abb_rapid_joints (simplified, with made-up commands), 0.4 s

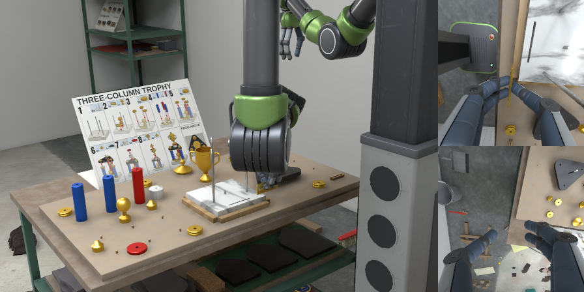R joints 10 38 81 -36 -99 -127, 671 -386 346, 0 0 -100, -25 97 0, 45, tips 0 -31 145, 12 30 146, -12 30 146. L joints -49 -16 109 -32 -67 -125, 338 6 93, 1 -1 -100, 100 -1 1, 0, tips 0 7 144, 12 -8 146, -12 -8 146. Torso joints 781. Base. Camera -659 840 638, 78 -54 -32, -58 -82 -4
T_ROB_R: MoveAbsJ [9.7,38.5,81.4,-36.2,-98.9,-126.7], v10, fine, tool0;
T_ROB_R: g_MoveTo 44.7;
T_ROB_R: Set_thumb [0.0,-31.4,145.4];
T_ROB_R: Set_index [11.5,30.4,146.5];
T_ROB_R: Set_middle [-11.5,30.4,146.5];
T_ROB_L: MoveAbsJ [-49.4,-15.5,109.2,-31.9,-67.3,-125.4], v10, fine, tool0;
T_ROB_L: g_MoveTo 0.0;
T_ROB_L: Set_thumb [0.0,6.9,144.5];
T_ROB_L: Set_index [11.5,-7.6,146.2];
T_ROB_L: Set_middle [-11.5,-7.7,146.2];
Set_torso [781.2];
Set_base [0.0,0.0,0.0];

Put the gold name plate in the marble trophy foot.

T_ROB_R: MoveAbsJ [9.7,38.5,81.3,-36.2,-98.8,-126.6], v10, fine, tool0;
T_ROB_R: g_MoveTo 44.8;
T_ROB_R: Set_thumb [0.0,-31.5,145.1];
T_ROB_R: Set_index [11.5,30.8,146.5];
T_ROB_R: Set_middle [-11.5,30.8,146.5];
T_ROB_L: MoveAbsJ [-33.7,-18.7,110.1,-24.6,-58.5,-140.0], v200, fine, tool0;
T_ROB_L: Set_thumb [0.0,-7.2,136.9];
T_ROB_L: Set_index [11.5,3.9,140.9];
T_ROB_L: Set_middle [-11.5,3.8,140.9];
Set_base [0.0,-0.1,0.0];
